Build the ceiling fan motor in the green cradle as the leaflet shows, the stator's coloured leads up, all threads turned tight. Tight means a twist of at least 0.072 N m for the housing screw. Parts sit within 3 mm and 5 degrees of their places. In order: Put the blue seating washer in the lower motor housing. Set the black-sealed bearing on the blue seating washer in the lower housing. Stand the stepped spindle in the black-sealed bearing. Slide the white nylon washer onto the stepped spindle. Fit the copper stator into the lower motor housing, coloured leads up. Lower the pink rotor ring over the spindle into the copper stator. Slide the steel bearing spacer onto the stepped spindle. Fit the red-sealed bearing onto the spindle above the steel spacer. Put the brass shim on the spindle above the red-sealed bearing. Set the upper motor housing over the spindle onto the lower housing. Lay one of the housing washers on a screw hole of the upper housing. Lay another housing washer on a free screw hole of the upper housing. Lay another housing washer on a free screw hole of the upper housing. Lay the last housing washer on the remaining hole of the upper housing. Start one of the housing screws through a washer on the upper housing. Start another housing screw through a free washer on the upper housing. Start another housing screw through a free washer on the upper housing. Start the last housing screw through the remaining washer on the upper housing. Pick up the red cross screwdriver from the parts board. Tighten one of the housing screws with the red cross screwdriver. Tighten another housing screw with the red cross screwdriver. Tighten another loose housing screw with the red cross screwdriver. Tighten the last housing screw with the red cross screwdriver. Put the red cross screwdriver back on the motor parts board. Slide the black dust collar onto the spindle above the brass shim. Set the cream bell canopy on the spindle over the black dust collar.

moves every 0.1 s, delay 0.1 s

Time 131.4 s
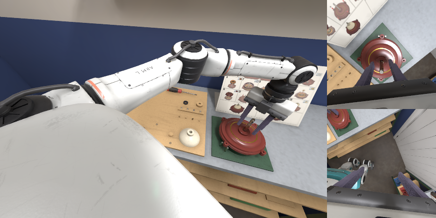C545 R599529191500600500565500424128e563486130 L588605327500600500563500422054e513532324 E549546

L480460501500494500500
L467472501500490500497
L457484502499489501500
L453495502499487501495
L454503502499484501500
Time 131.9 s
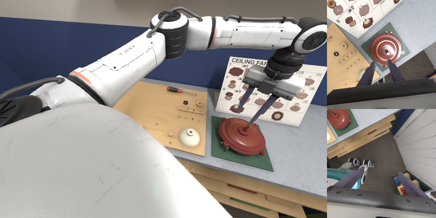C545 R599529191500600500565500424128e563486130 L572588327500600500574500433043e495523338 E549546

L454507502499483501495e459497520
L452510502500483501500
L450512502500483501496
L448513502499483500500
L448514502499483501495
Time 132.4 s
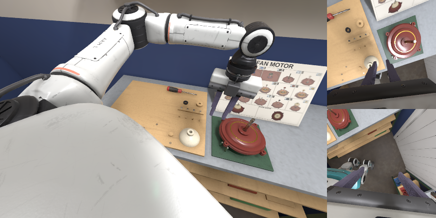C545 R599528191500600500565500424128e563486130 L546593328501600501592500460034e470523347 E549546

L448514503499483501500
L448514502499484501496
L448514502499484501500e450507499
L449515502500484501495
L450517502500484501500
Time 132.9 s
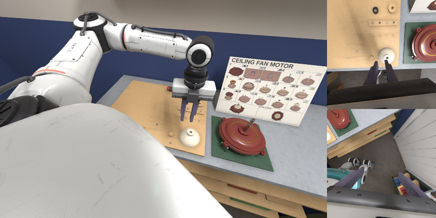C545 R599529191500600500565500424128e563486130 L517600330501600500600499491020e441528348 E549546

L450519502499483501500
L451520503500483501500
L452522502500484501500
L453523502500484501500
L454525502500484501500
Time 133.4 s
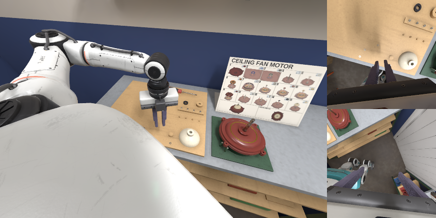C545 R599529191500600500565500424128e563486130 L490612331500600500597500523020e412538337 E549546

L454526502500484501500
L459523502500486500500e464511464
L467519501500488500500
L478512501500492500500
L490505501
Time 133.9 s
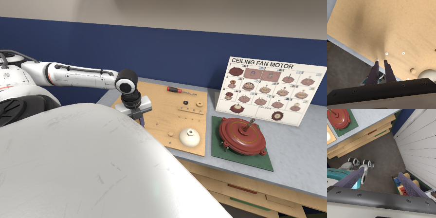C545 R599529191500600500565500424128e563486130 L468624332501600500588500548020e394542319 E549546

hold
L501500500500500501500
hold
hold
hold
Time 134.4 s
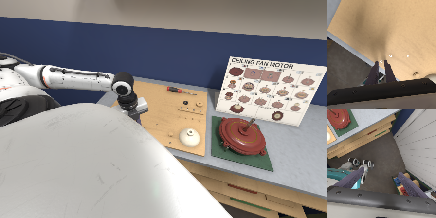C545 R599529191500600500565500424128e563486130 L467624332500600500587500549020e394542320 E549546

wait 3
L499508501
L499515501
L499515500
L500510500
L500505500
